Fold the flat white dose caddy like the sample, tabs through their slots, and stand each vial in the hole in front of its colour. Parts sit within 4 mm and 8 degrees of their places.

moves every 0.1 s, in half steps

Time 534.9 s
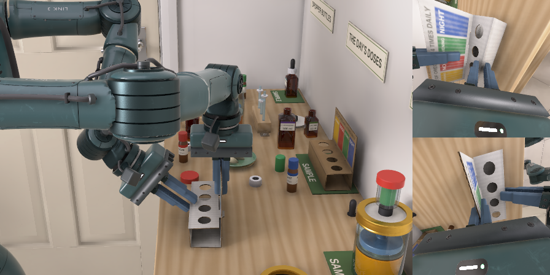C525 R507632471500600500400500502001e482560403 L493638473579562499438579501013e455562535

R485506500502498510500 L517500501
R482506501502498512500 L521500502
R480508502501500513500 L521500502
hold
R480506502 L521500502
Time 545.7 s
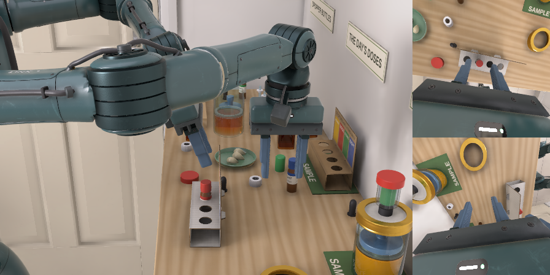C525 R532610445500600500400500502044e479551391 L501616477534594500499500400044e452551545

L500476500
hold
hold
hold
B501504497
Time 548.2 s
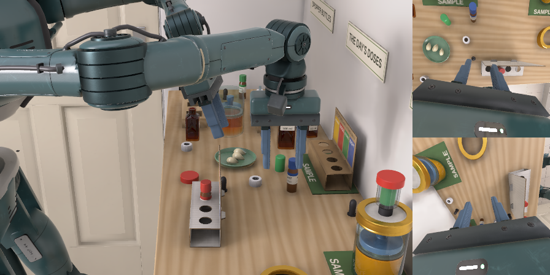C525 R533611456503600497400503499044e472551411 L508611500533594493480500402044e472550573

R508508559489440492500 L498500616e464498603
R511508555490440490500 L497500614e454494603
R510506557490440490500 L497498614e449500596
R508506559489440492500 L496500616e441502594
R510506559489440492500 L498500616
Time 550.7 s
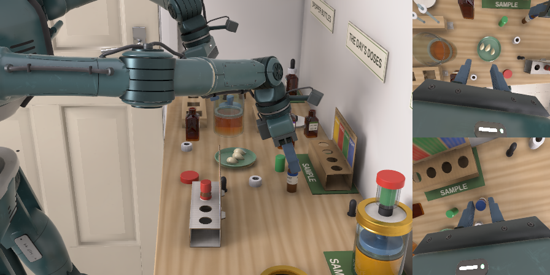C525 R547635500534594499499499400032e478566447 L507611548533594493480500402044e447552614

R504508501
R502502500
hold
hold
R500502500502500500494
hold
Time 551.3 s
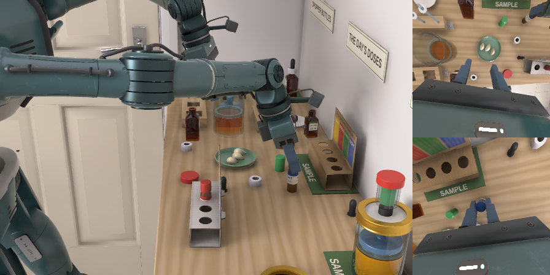C525 R547636500534594500499500400020e478567448 L507611548533594493480500402044e447552614

hold
hold
R500456500 L498502549500498498500
R500412500 L496504597500494498500
R500384502 L491506621500492500500e419508555
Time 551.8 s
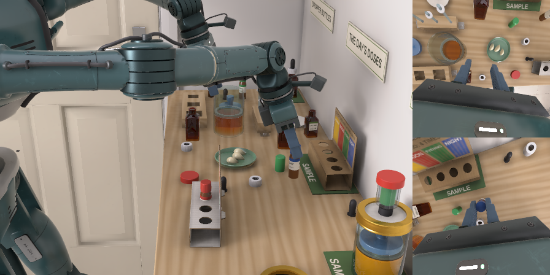C525 R547624500534594500499500400020e478562446 L506611561534594494482500402044e441554619

R496386501498500500500 L491506619500494500500e421506545
R495388495 L496506618500494500500
R488396487 L493506619500492500500
R462426466 L493504621500492500500
R439462440e488458399 L493504619502494500500
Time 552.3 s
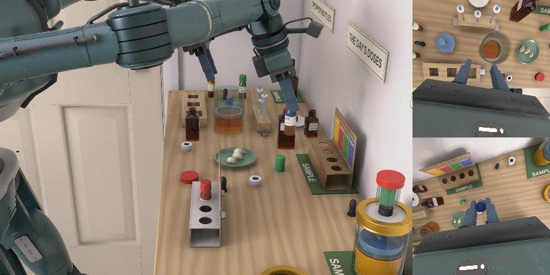C525 R542600495535594499499500400020e477548439 L504613592534594495488499401044e421557629

R424488423 L494506617502494500500
R420498422 L492506617502492500500
R418504424 L491508619500492500500
R418502424 L493506619500492498500
R418504422 L494506617500492498500
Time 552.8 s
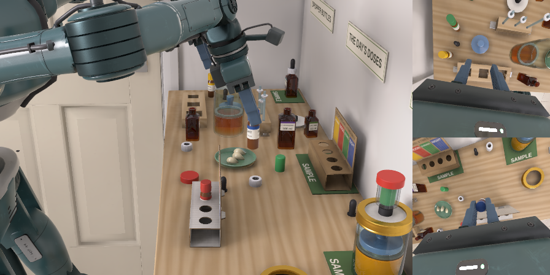C525 R523598478535594500499500400020e470542411 L502614620534594497494499400044e409560631

R419504420 L492504617502494500500
R419504420 L493504619502494500500
R422510424 L493506609502494500500
R437534440 L496504569
R458564458e470524459 L499500524
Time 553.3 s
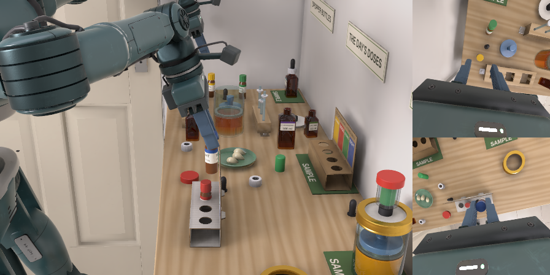C525 R502603458534594500499500400020e457544389 L500615647534594499499500400044e409560632

R478586479 L502500502
R493592492 L502500500500498500500
R500574500
R502548500
R500522500
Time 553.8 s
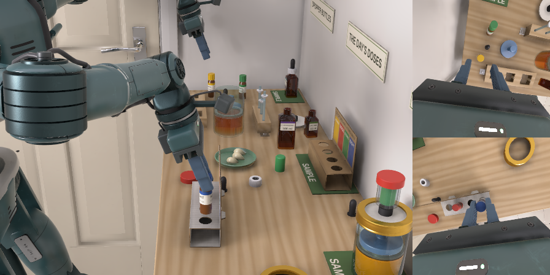C525 R501620456534594500499500400020e457552387 L500615647534594499499500400044e409560631

hold
hold
hold
R500510502 L502532500500500500488
R499522504 L506564501e510502500
R499532504 L512576502e521504498
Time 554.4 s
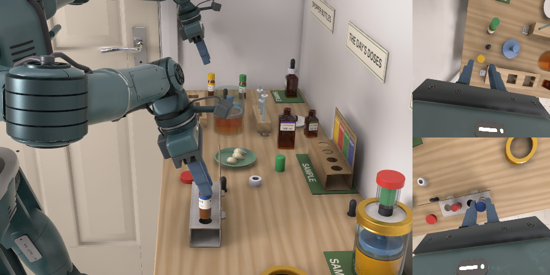C525 R500623456534594500499500400020e457553388 L501622647534594500499500400032e410561631

R500536502 L516568499e527504498
R500542500 L515554499e526506495
R500544500 L512536501500500498484
R500538500 L508520502
R500528500 L504508501
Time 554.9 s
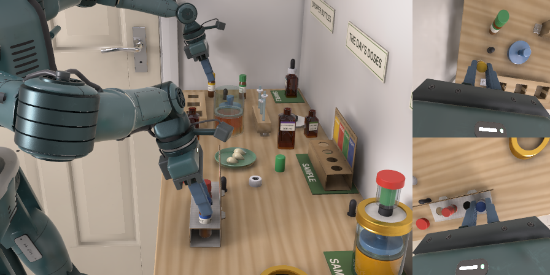C525 R500633456534594500499500400020e459558389 L504634647534594499499500400021e415562630

R500514500
hold
R500504500 L500504500500500502495
R502504500500500500500
hold
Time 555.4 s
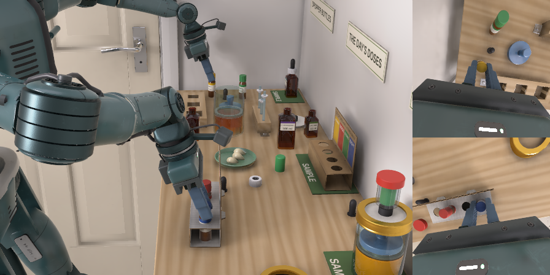C525 R500635456534594500500500400020e459559389 L504634647534594499499500400020e416562630

R502504500500500500510 L500498500
R502504500500500500509 L500458500
R502502500 L500412500
L500384498
R498488500 L500386492
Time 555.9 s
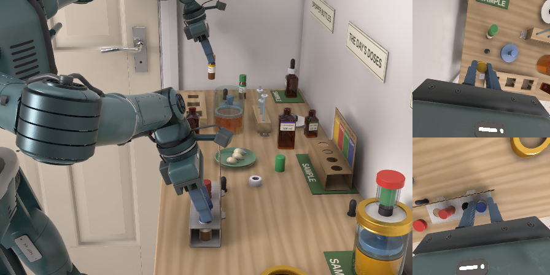C525 R500635456534594500500500400029e459559389 L504616647534594499499500400020e413560631

R500456500 L500400471
R500420498 L499414445
R499404487e479450483 L497442418
R498408473500500500515 L497470397
R499430445 L497492387
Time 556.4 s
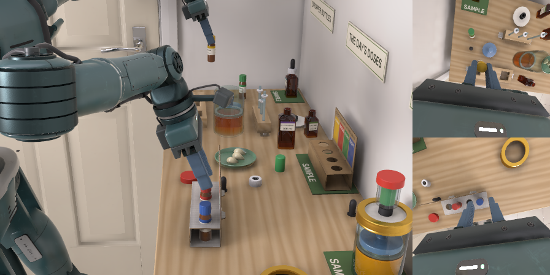C525 R500617454534594500499500400033e454550385 L504600631534594500500500400020e411557631

R503456419 L498500385
R504480405 L497500387e515490495
R503494400 L497500387e524488495
R503500398 L499500387e530484492
R503500398 L497502387
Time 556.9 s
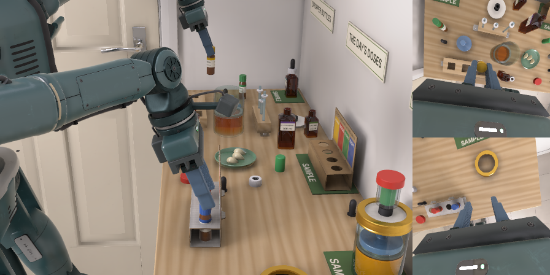C525 R501611427534594500499500400044e436552371 L503600599534594500500500400020e416555630

R505500399 L497500387
R504500403 L498500385
R503502439 L498500385
R501500478 L497500387
L497502389e569476461
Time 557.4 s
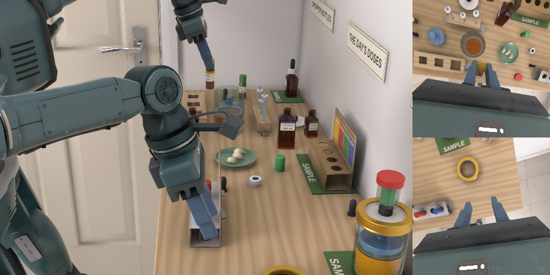C525 R502611411534594500499500400044e423556366 L503600569534594500500500400020e431552624

L497502387
L498498385
L497500387
L497500387498502502500e574480432
L497500387e571482423
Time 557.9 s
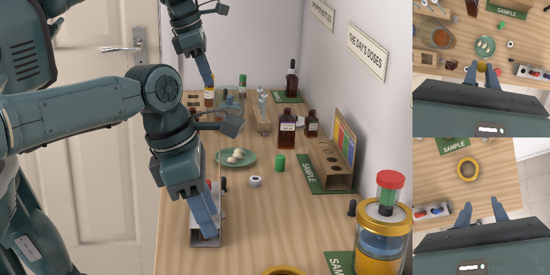C525 R502610411534594499499500400044e423556366 L502600539534594500499500400020e451546609

L497500387e566482418
L497500387500500500500e561484413
L497498389
L497500389
L497500387
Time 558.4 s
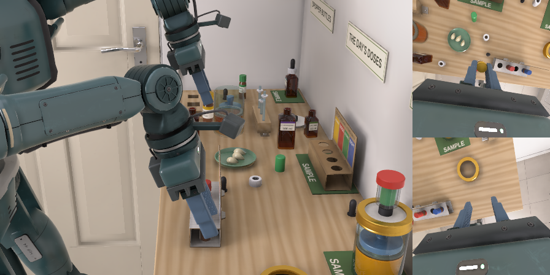C525 R502611411534594499499500400044e423556366 L502600510534594500499500400020e466542585

L497504389
L497518395e527504401
L497538407e520514412
L498566440e514528442
L499584475
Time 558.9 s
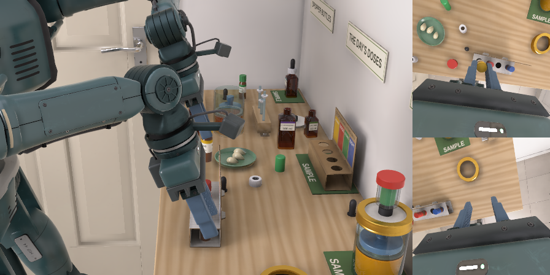C525 R502611411534594500499500400044e423556366 L501610488534594500499500400020e473545562

L501572496
L500548500
L500524500
hold
hold
hold
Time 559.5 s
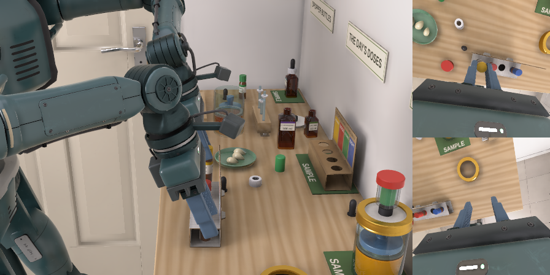C525 R502611411534594500499500400044e423556366 L501619487534594500499500400020e474552560

hold
L499510504
L499522504
L499530504
L500532500
L498540500
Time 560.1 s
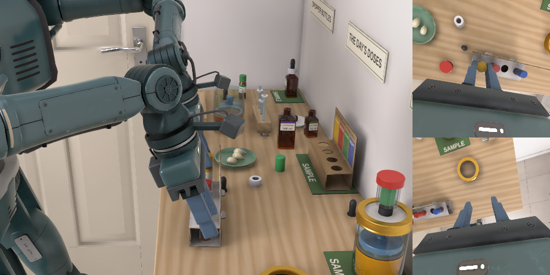C525 R502611411534594500499500400044e423556366 L501625488534594500499500400020e475555560

L498548500
L500542500e501518494
L500530500
L500514500
hold
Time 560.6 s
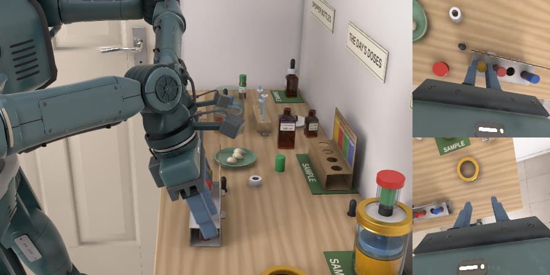C525 R502610411534594500499500400044e423556366 L501633488535594500499500400020e475559559

hold
L500504500500500502510
L500504500500500502509
L500502500
L500490500
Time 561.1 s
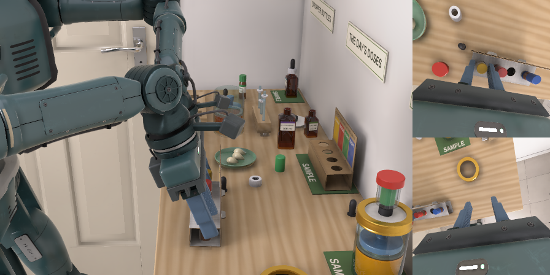C525 R502611411534594500499500400044e423556366 L501634488534594500499500400029e475559559

L500452500
L502414502
L504400521e492440529
L507412546500500500515
L511440576
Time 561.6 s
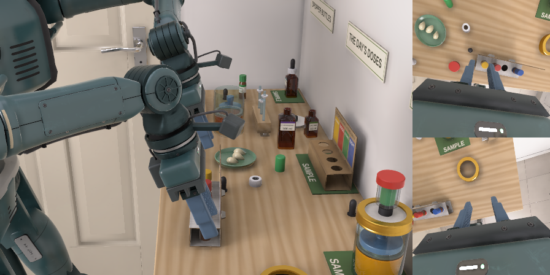C525 R502611411534594500499500400044e423556366 L502613494534594499499500400034e473549566

L514472597
L518494608
L518502608e464496595
L518504608
L518502610
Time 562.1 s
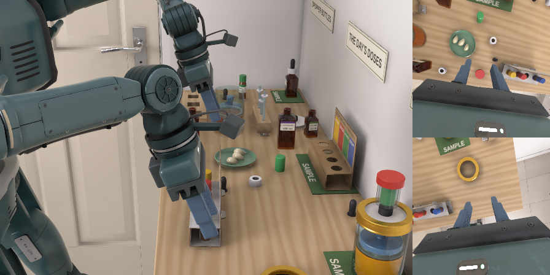C525 R502611411534594500499500400044e423556366 L506612522534594499499499400044e465547590

R500500500 L518504610
L518504610
L518504608502500498500e445506568
L518504610e442504563
L518502610e441508557
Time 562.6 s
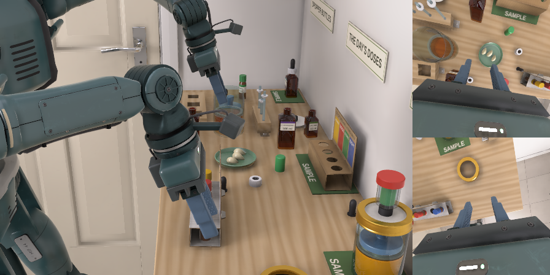C525 R502611411534594500499500400044e423556366 L511613551534594500499500400044e451550610

L518504610e442514551
L518504608e443514545
L516504608e447510538
L516502610e450510532
L518502608e458510526
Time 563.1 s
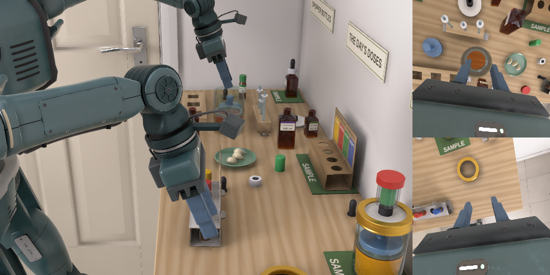C525 R502611411534594500499500400044e423556366 L515613580534594500499500400044e436553621

L518504610e463510521
L518504610e466506517
L518502610
L518502608
L516504608
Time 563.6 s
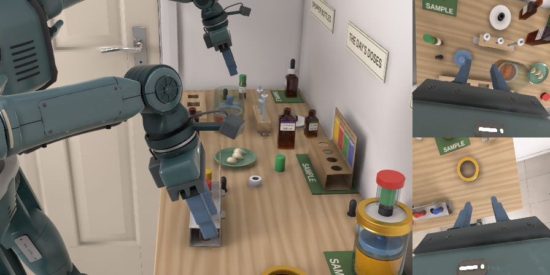C525 R502611411534594500499500400044e423556366 L519614608534594499499500400044e429555625

L516504610500498498500
L518504610
L518502610
L518504608e523500488
L516504601
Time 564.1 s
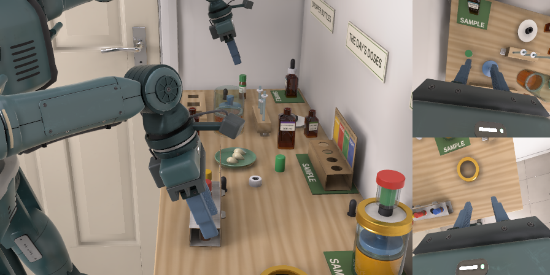C525 R502611411534594500499500400044e423556366 L524616637534594499499499400044e431557625

L511500566
L503500525
hold
hold
L502532502502500500488
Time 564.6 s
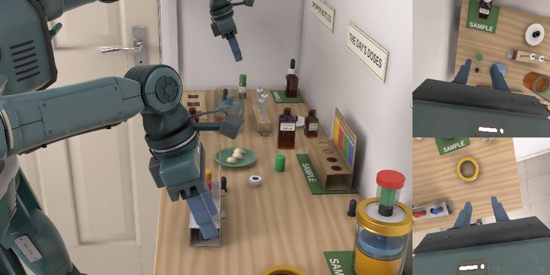C525 R502611411534594500499500400044e423556366 L524616642534594499499500400044e434558623

L505564505
L511578504
L518568502
L516552499
L513538499500500500484
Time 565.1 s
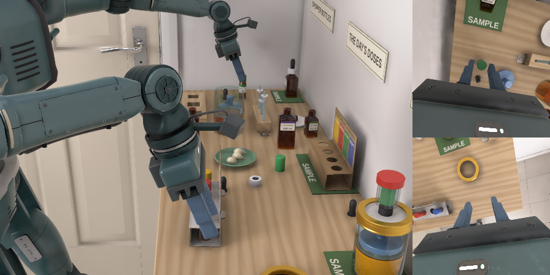C525 R502611411534594500499500400044e423556366 L527632643534594500499500400032e439565620

L506520499
L504508501
hold
hold
L500504500500500500495
hold
